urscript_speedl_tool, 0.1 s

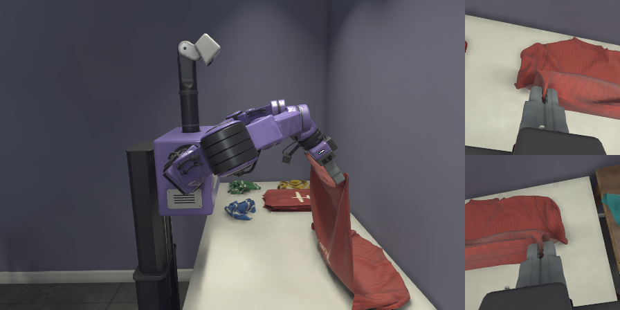R 295 258 845, 57 82 -1, -2 0 -100, 4. L 305 258 1267, 58 82 -1, -2 0 -100, 4. Base. Camera 1456, -1 21 98, 100 3 0

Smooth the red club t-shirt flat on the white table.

speedl(in_tool([-0.149, 0.004, 0.023, -0.01, -0.30, 0.01]), a=5) # right
rq_move(250) # right
speedl(in_tool([-0.160, 0.005, 0.029, -0.02, -0.23, -0.06]), a=5) # left
rq_move(252) # left
set_base([0.000, 0.000, 0.00])
